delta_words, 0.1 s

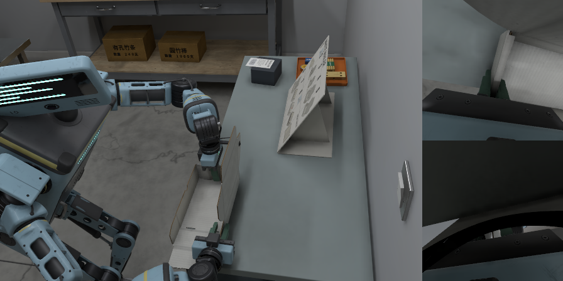R -73 991 819, 22 20 96, -97 -3 22, 24. L -85 1012 1063, 6 100 -2, -23 0 -97, 9. Base. Camera 1832, -6 62 78, 99 10 0

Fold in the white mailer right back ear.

R left 7 up 7 near 32 L down 4 tipaway 0 close 9 B500500500
